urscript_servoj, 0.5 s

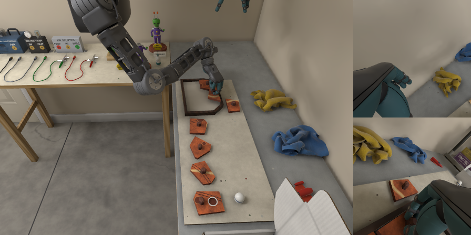R joints 29 14 -57 92 -5 -108 100, 497 -107 58, -2 -4 -100, 60 -80 3, 9, tips 15 33 124, 23 56 125, 7 59 125, -10 43 56. L joints 89 23 -74 105 57 -97 75, 532 3 412, 0 0 -100, -100 0 0, 96, tips 15 12 123, 21 -106 124, 4 -106 125, -13 -107 122. Torso joints 595. Base. Camera 362 -1014 762, -4 71 -71, 100 6 0
servoj([0.5122, 0.2510, -0.9906, 1.6001, -0.0954, -1.8931, 1.7378]) # right
rq_move(230) # right
set_thumb([0.015, 0.033, 0.124]) # right
set_index([0.023, 0.056, 0.125]) # right
set_middle([0.007, 0.059, 0.125]) # right
set_ring([-0.010, 0.043, 0.056]) # right
servoj([1.5597, 0.4045, -1.2951, 1.8277, 0.9871, -1.6993, 1.3005]) # left
rq_move(0) # left
set_thumb([0.015, 0.012, 0.123]) # left
set_index([0.021, -0.106, 0.124]) # left
set_middle([0.004, -0.106, 0.125]) # left
set_ring([-0.013, -0.107, 0.122]) # left
set_torso([0.595])
set_base([0.000, 0.000, 0.0000])

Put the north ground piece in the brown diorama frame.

servoj([0.5112, 0.2387, -0.9938, 1.5675, -0.1012, -1.8699, 1.7438]) # right
rq_move(255) # right
set_thumb([0.016, 0.045, 0.120]) # right
set_index([0.023, 0.052, 0.123]) # right
set_middle([0.006, 0.050, 0.121]) # right
